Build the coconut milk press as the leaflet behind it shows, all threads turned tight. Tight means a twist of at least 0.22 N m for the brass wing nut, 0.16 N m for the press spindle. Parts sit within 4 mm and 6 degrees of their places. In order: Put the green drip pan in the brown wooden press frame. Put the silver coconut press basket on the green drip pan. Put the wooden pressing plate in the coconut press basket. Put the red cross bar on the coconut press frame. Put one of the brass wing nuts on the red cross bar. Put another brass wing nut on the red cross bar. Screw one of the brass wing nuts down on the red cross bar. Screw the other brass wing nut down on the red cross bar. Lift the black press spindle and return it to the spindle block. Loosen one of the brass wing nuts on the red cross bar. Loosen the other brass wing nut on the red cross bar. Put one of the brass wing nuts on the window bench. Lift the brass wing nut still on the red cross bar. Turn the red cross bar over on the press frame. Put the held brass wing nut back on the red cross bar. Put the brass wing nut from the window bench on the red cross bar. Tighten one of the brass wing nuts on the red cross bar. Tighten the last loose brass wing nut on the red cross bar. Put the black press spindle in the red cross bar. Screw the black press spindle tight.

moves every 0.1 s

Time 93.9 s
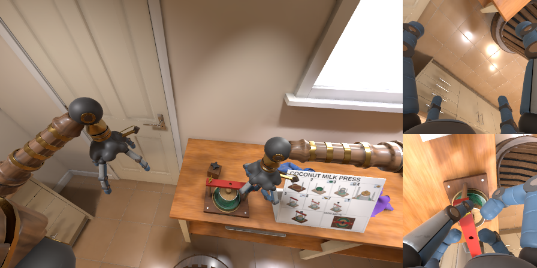C545 R560669331500600500410500456017t500497680i534500632m500534632r466500632e654574292 L413639343500600500599500488196t500610679i610500679m500390679r390500679e340611282

R486499498500495500500t500504498
R478499501500492500500t500505497
R478500511500491500500
R485500519500490500500
R499499523501490500500t500502499
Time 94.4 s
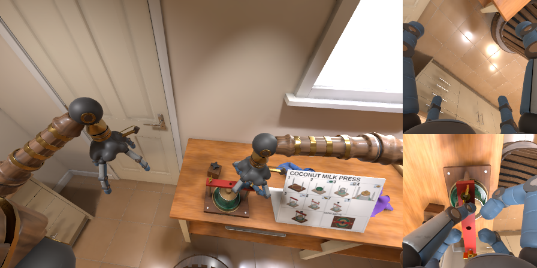C545 R551669337500600499419500442011t500504676i534500632m500534632r466500632e647575302 L413639343500600500599500488196t500610679i610500679m500390679r390500679e340610282

R511500522501494500500t500499500
R517500514500504501500t500497502
R518500505500513501500t500495503
R516500498501517500500
R514500494501518499500t500493504
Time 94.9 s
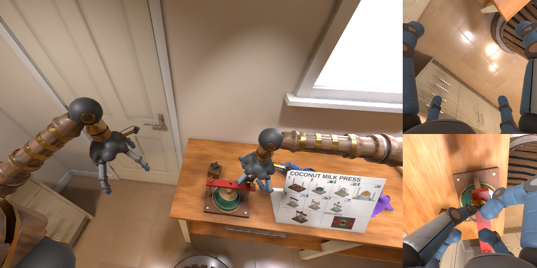C545 R558669342499600500410499456008t500506675i534500632m500534632r466500632e650575297 L413639343500600500599500488196t500610679i610500679m500390679r390500679e340611282

R514500491500518499500t500491505e509500488
R513500487499517500500t500490506
R511500485499517500500t500488506
R510500483499517499500t500488507
R508501482499517499500t500488506
